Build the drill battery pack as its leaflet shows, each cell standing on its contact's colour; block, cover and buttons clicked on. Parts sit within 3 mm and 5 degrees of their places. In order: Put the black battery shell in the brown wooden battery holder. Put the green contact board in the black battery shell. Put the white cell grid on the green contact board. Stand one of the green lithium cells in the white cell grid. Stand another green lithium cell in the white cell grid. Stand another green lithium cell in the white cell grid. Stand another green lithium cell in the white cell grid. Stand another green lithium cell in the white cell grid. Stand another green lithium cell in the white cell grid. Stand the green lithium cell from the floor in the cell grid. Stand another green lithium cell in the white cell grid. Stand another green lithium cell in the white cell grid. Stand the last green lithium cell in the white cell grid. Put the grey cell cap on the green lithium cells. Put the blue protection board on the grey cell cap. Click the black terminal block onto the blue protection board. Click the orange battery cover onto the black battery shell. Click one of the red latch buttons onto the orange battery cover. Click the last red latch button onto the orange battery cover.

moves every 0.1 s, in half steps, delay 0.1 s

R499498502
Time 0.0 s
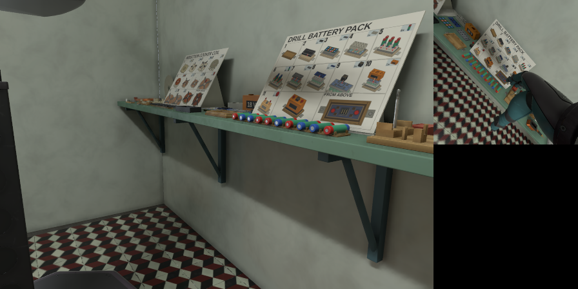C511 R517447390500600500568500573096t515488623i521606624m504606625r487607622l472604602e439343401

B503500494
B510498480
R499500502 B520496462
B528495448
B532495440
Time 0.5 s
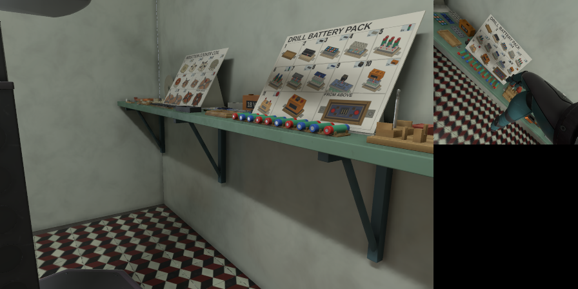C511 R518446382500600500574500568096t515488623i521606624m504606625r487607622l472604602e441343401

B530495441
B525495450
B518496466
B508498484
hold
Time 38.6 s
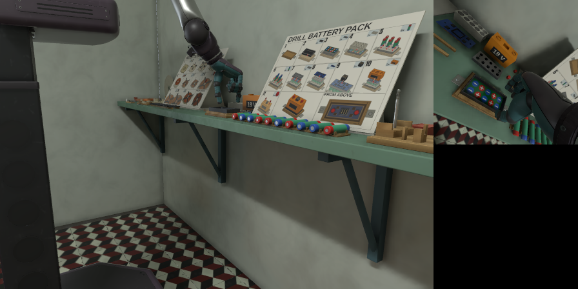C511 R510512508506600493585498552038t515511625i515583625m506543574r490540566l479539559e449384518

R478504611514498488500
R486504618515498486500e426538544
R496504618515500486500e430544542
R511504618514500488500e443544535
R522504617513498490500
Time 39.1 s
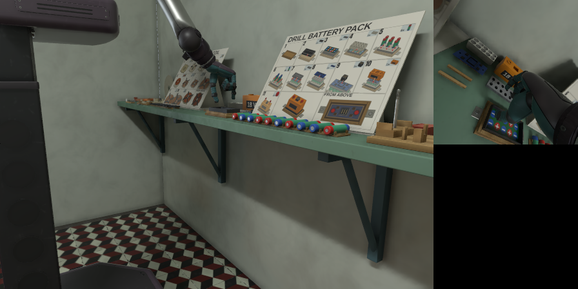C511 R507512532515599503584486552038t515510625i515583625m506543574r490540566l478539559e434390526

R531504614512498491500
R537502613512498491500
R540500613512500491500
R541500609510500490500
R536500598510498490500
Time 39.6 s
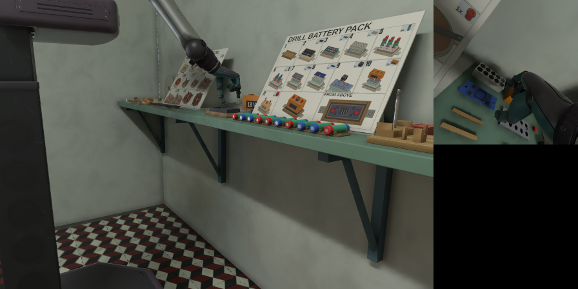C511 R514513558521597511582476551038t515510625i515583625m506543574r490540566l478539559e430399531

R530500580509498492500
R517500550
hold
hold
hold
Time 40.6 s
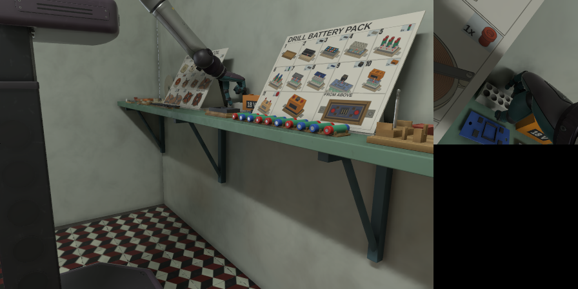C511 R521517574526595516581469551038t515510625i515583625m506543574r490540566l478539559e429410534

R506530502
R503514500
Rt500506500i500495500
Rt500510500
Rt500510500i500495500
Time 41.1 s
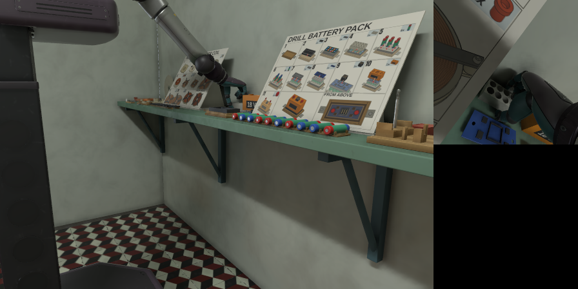C511 R522521575526595516581470551035t515512624i515580625m506543574r490540566l478539559e431416534

Rt500504500i500495500
Ri500497500
Rt501507499i501490499m500500498r500500498l500500499
Rt501514498i501485498m500500497r500500497l501500497
Rt501516497i501483497m500500497
Rt501517497i502482497m500500497r500500497l501501497
Rt501518497m500500497r500500497
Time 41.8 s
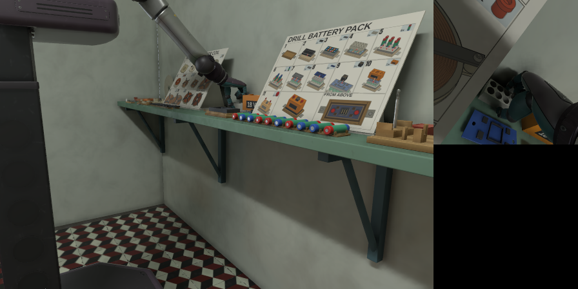C511 R522522575526595516581470551027t515518624i515576625m506544571r490540564l479539557e431416534

Rt501517497m500500497r500500497l500500498
Rm500500497r500500497l500500498
hold
Rm500500497r500501497l500501498
hold
R500488497m500500497l500501498
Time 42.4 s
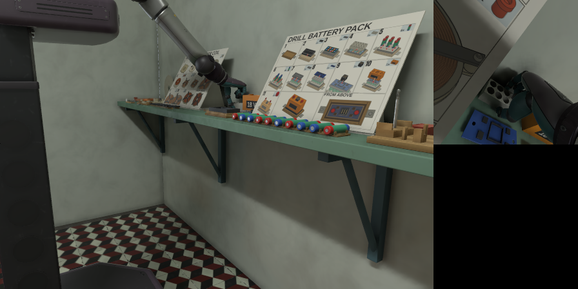C511 R522522575526595516581469551026t515519624i516576625m506544566r490540558l479540553e431416534

R500466497m500501498r499501498
R499434492e489446494
R495408484e490418487
R492392471m500501499r500502499l500501499
R489388459
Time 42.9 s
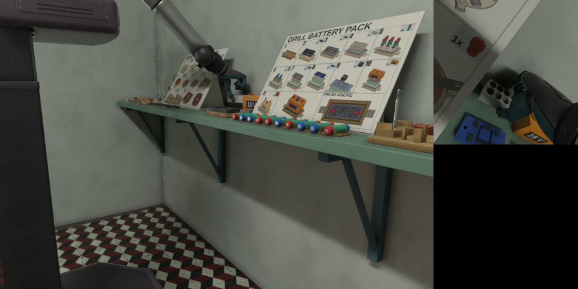C511 R522511574526595516581469551027t515518624i516576625m506545563r490541556l478541551e429408533

R483400437
R476424412
R471450393
R468470380
R469482376
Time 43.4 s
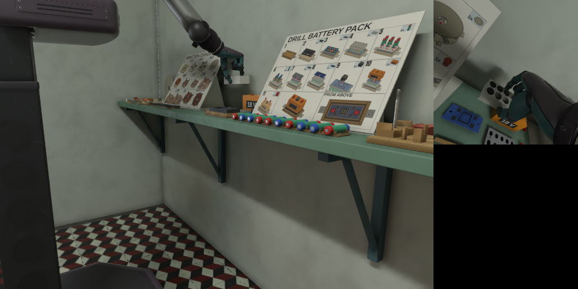C511 R517493558527595516580469551027t515518624i516576625m506545562r490543556l478542550e428386526

R467488375e509464479
R467490375
R467490375
R467504377
R470526384
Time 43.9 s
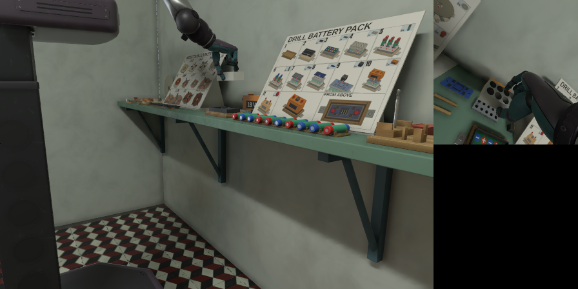C511 R510491531527595516580469551027t515518624i516576625m506545562r490543556l478542550e430377520

R475558403
R482588428e549598537
R488600453
R492598471
R495572481
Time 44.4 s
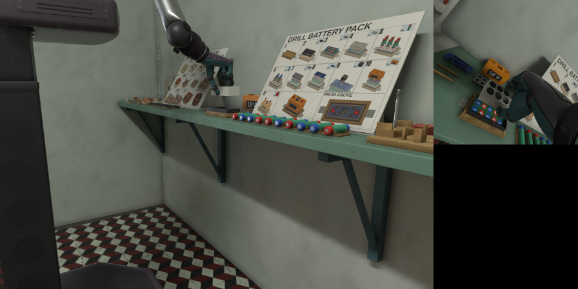C511 R506504515526595516580469551027t515518624i516576625m506545562r490543556l478542550e440390524

R497540488
R499514494
hold
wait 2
R498500499500502500500
R498500499499502504500
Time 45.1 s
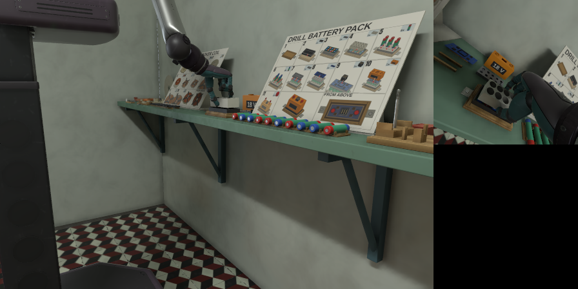C511 R505513513526595516581469551027t515518624i516576625m506545562r490543556l478542550e444400527

R500502500499502504500t502518497i501483497
R500506500
R500508497
R500510497
R500508497
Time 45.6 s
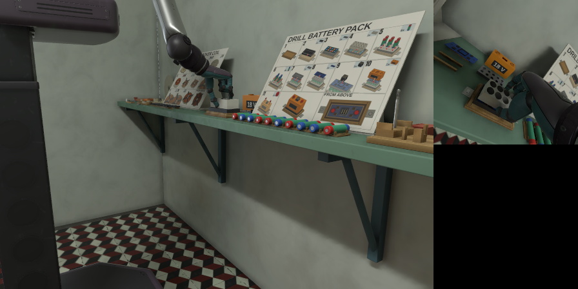C511 R505515513524596515582471550027t515518625i515576625m506545562r490543556l478542550e444400527

hold
hold
Rt501513498i501487498
Rt500504499i500495499
Rt500499500i500501500
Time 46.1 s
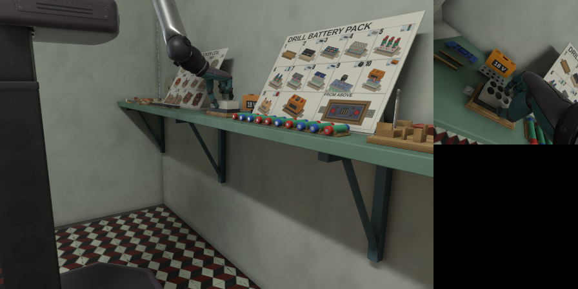C511 R505515513524596515582471550028t515518625i515576625m506545562r490543556l478542550e444401527

Rt500497500i500503500
Rt500496500i500504500
Rt500496500
Ri500501500
Rt500498500
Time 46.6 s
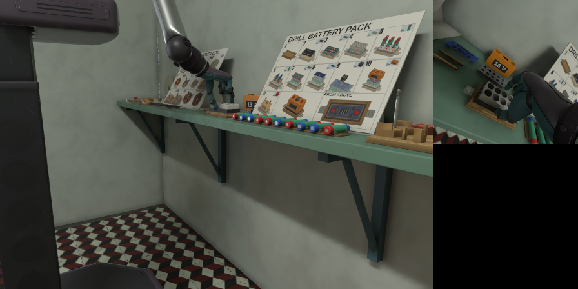C511 R505516513524596515582471550035t515513624i515581625m506545562r490543556l478542550e444401527

hold
Rm500499505r500499502l500499501
Rm500499506r500498506l501498505
Rm500500506r500499505l501497505
Rm500500506r500499503l501498505
Rt500501500m500499505r500498504l500500503
Rm500499504l500500503
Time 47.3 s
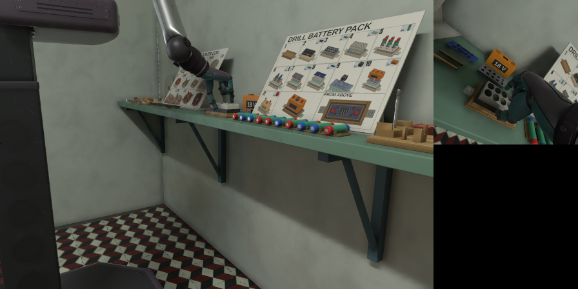C511 R505516513525596515582471550035t515512624i515580625m506545570r490541561l479539556e444401527

R500486497r500499503
R500462497m500500501r500500502e484464495
R506454489499512502500l501500501
R518468476499532504500r500501501
R529490462500550510500t500512500i500488500r500501501
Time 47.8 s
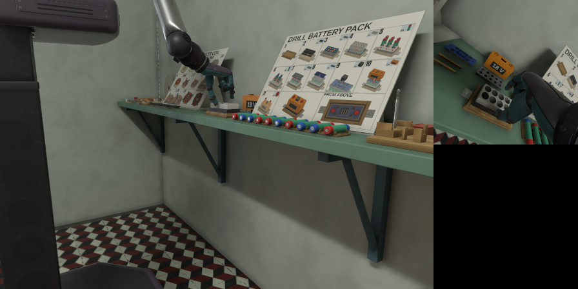C511 R505511513525596515582471549034t515513624i515580625m506544574r490539565l479539559e443396526

R535502454499562512500
R539504449498568513500t500511500i500489500
R537504448498570513500t500503499i500496499
R540504447498570513500t500502500i500498500
R540506447498568513500t500503499i500495499
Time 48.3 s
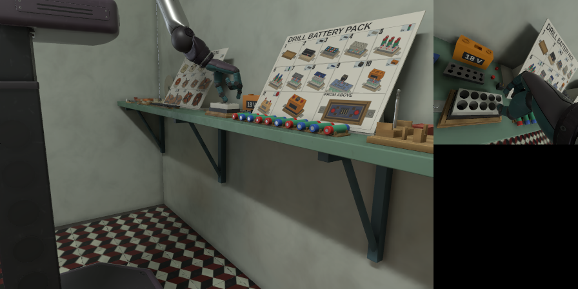C511 R513511503521598504597479509015t515525624i515568625m506544574r490540566l479539559e441391524

R540506447498568513500t500509498i501489498m500500497r500500497l500500498
R540506447498568513500t500502500i500498500m500500501r499500500l500499500
R540506447499570512500t501506499i501495499m500500499r500500499l500500499
R541506449499570512500t500496501i499506501m500500502r500500502l500500501e476592535
R541504449499568512500i499505501r500500501e496596525
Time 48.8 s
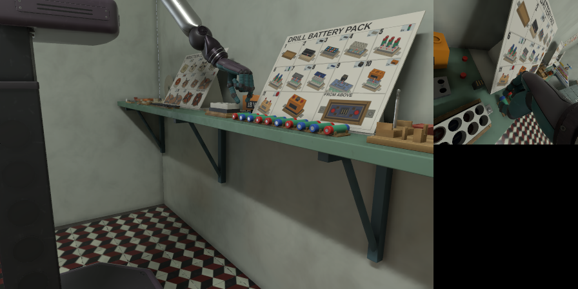C511 R521512492510599495591489459007t515530623i516562624m506543573r490540565l479539559e437399529

R543504447498568513500e518590513
R537504448498564513500e537576501
R532504454499556512500
R522502464498542509500
hold
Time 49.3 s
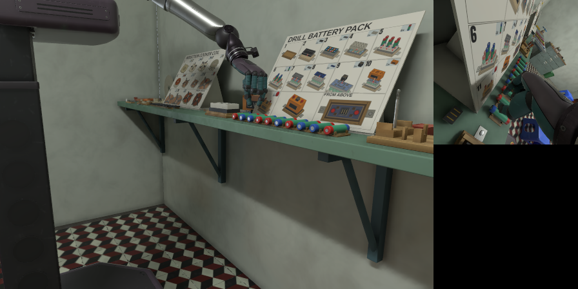C511 R529514481497600492561495421013t515527624i515566625m506544574r490540566l479539559e441416531

R504500491499510502500
hold
hold
hold
hold
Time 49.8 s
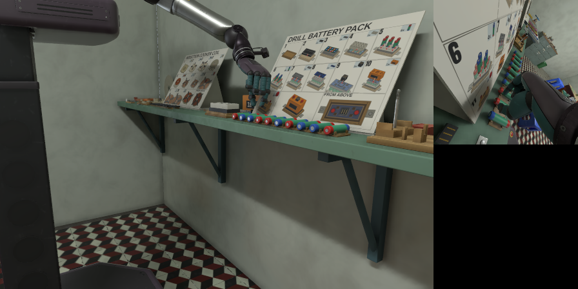C511 R531514479495600492553496415013t515527624i515566625m506544574r490540566l479539559e444419530

hold
R500500497
hold
R501500498
R501500498
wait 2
R498516496
R498534496
R498548493
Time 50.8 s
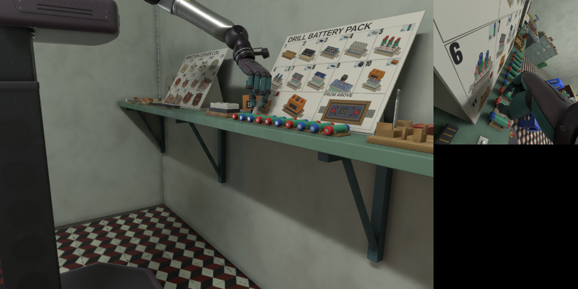C511 R531515479495600492553496415013t515527624i515566625m506544574r490540566l479539559e444419530

R498548493
R498534496
hold
hold
Rt500504500i500495500
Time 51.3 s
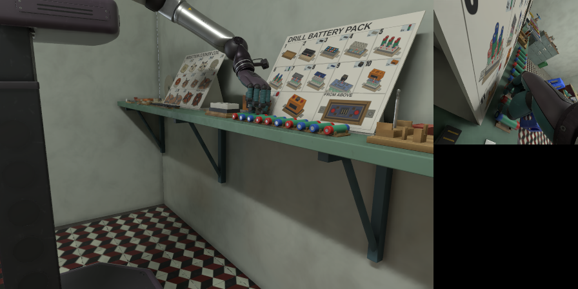C511 R531523478495599492553496415013t515527624i515566625m506544574r490540566l479539559e446425530

hold
Ri501494500
Rt500503500i501495500
Rt500499500i500499499
Rt500505499i500494498m500500499r500500499
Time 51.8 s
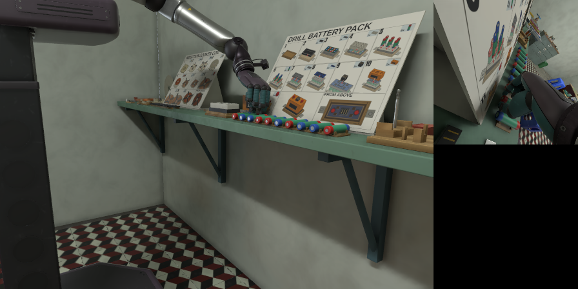C511 R531523478495600492553496415007t515530624i516561626m506544574r490540566l479539559e446425530

Rt501511497i502489496m500500497r500500497l500500498
Rt501516495i502485495l501500497
Rm500500497r500500497
Ri502486495m500500497r500500497l501501497
Rm500500497
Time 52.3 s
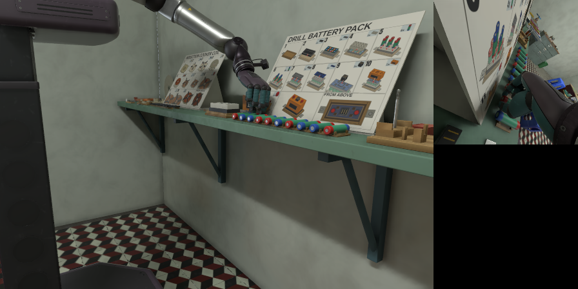C511 R531523478495600492553496415005t515532624i516559625m506544571r490540563l479539557e446425530

Rm500500497r500500497l500500498
Rt502514496m500500497r500501497l500500498
hold
Rm500500497r500501498l500501498
R500488497
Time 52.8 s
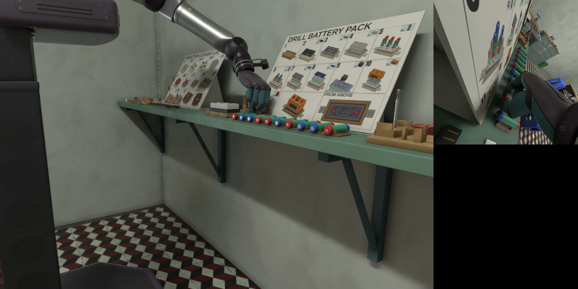C511 R531523478495600492553496415005t515532624i516559625m507544567r490541558l479540553e446425530

R500466497m500500497r500501498l500501498
R492446507509498492500
R477436523524494478500
R463434539538492463500m500501499r499501499l500501500
R454436548545492454500
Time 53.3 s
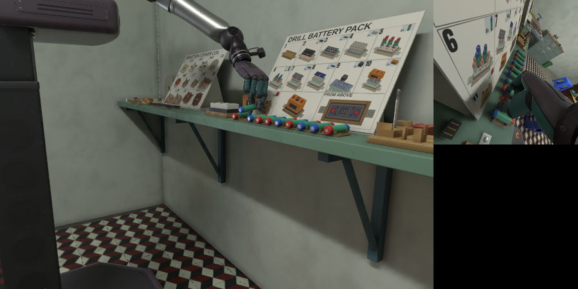C511 R529515481502600500554499416005t516532624i516559625m507544563r490542556l478541551e443417530

R449438551546494449500
R449442551545496447500
R449448554545500447500
R449452557545502444500
R449458564545504444500
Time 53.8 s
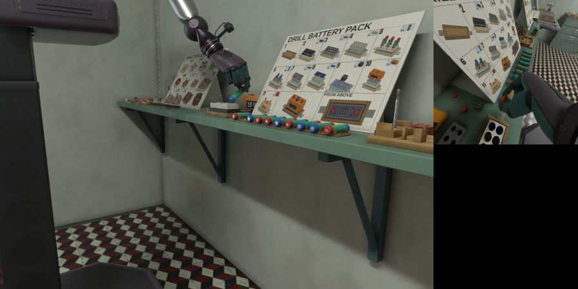C511 R520502494538587532558505419006t516532624i516559625m507545563r489542556l478542551e441384521

R446468567544506443500
R446478572542508441500
R446488572540510440500
R446498575537512438500
R445508576532514434500
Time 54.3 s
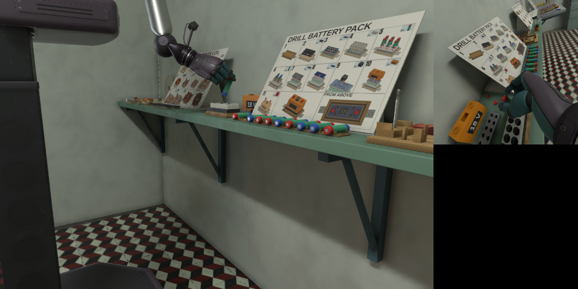C511 R510495510571549551555506417006t516532624i516559625m507545563r489542556l478542551e438386523

R448522569526512439500
R457536553519510452500
R472536534513506470500
R486524515508504483500e479554514
hold
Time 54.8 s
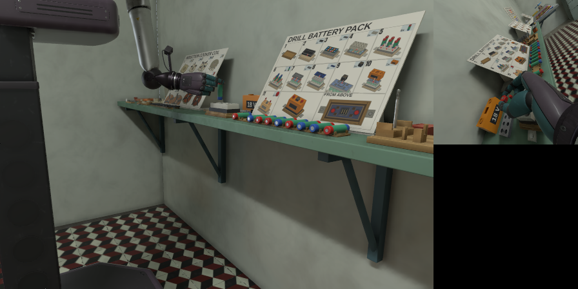C511 R501499523586513549550500413006t516532624i516559625m507545563r489542556l478542551e426410534

hold
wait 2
R500498500
R500498500502500501500
R502500501
hold
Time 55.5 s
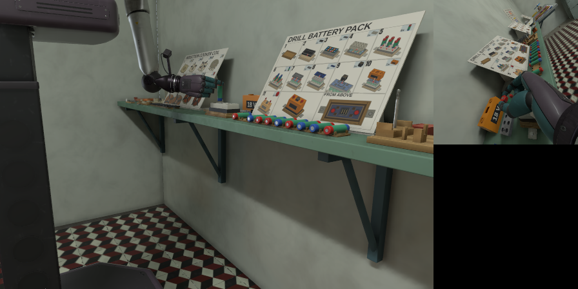C511 R501500523586511549550500413006t516532624i516559625m507545563r489542556l478542551e425413535

hold
R500504497
R500506497
R500508497
R500510497
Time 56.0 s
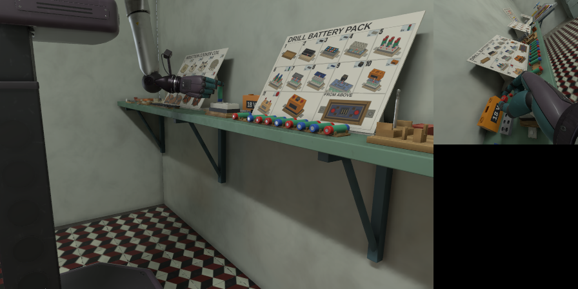C511 R501501524586511549549500413006t516532624i516559625m507545563r489542556l478542551e425414535

R498512496
R498510496
R500506497
hold
hold
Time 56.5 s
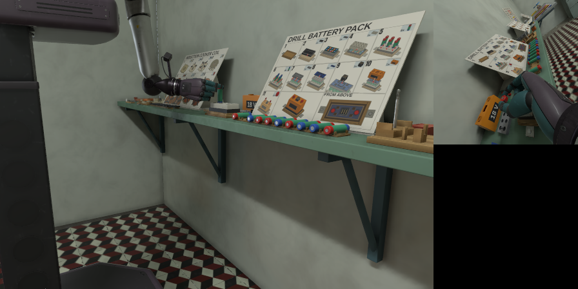C511 R501503523586511549549500413006t516532624i516559625m507545563r489542556l478542551e425416535

hold
R500508497
R500518497
R500526497
R498526496t501511497i502490497r500501500
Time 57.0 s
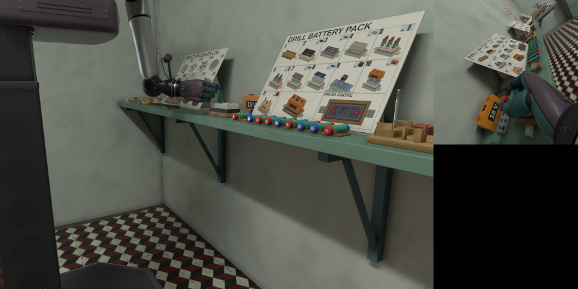C511 R501504524586511549549500413006t516532624i516559625m507545563r489542556l478542551e426417535

R498518496t500504499i500497499r500501500
Rt500499500i500501500r500499500
R500502497t500497500i499503500r500499500
Rt500496500i500503500
hold
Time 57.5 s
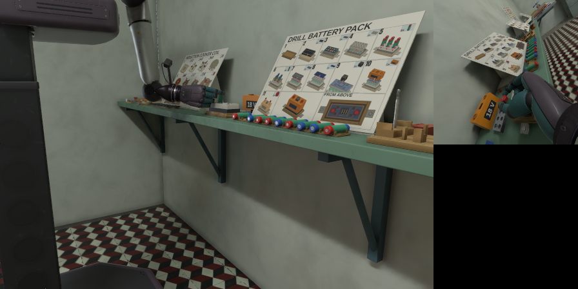C511 R501508523586511549549500413009t515530624i515562625m507545563r490542556l478542551e426421535

Rt500499500i500503500m500499503r500499502l500499502
Ri500503500m500498504r500499504l500499503
Rt500499500m500499508l501498505
Rr500499506l501499503
hold
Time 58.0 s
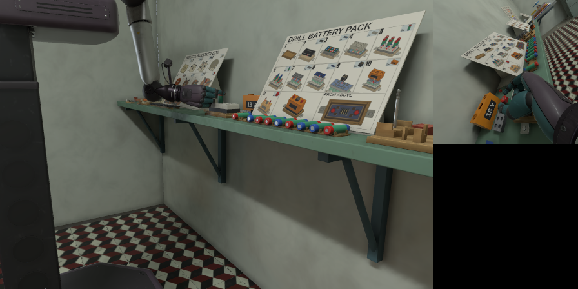C511 R501508523586511549549500413012t515528624i515566625m507543567r490541560l478541554e426421535

Rm499500502r500500504l500500502
Rm499500502r500500502
Rm500500502r500500502
Rm500500502l501500501
R500486497l501500501
R500462497
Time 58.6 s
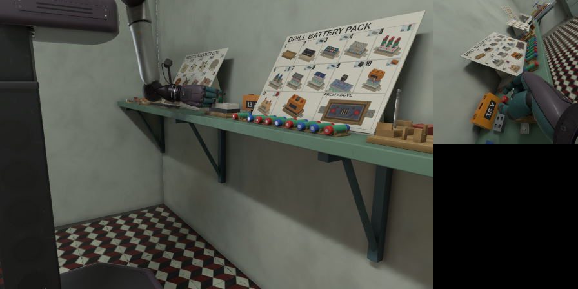C511 R501508523586511549549500413013t515527624i516567625m506543573r490540566l478540558e426421535

R503454477498500506500l500499501
R506466439490500517500
R512486401481500528500
R515500378476500535500e535460487
R517510372477500537500e541474486
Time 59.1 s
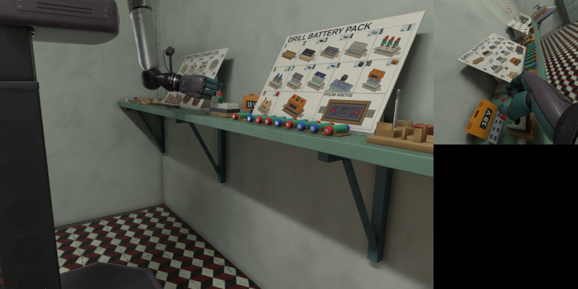C511 R503503513584523548550500413013t515527624i516567625m506543574r490540566l478539559e428412534

R515522374477500537500
R514534375478500536500
R515546378476500535500
R513550387479500531500
R511546403481500528500
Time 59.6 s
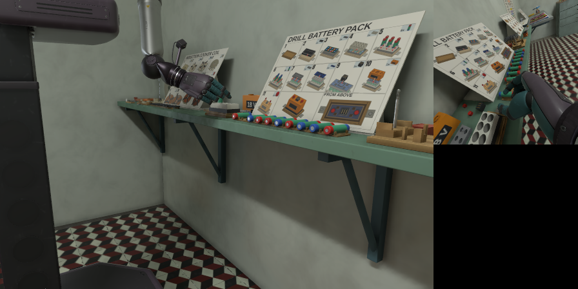C511 R506510486574553542550498414013t515527624i516567625m506543574r490540566l478539559e440410531

R509534429486500522500
R506518459
R500506483
hold
hold
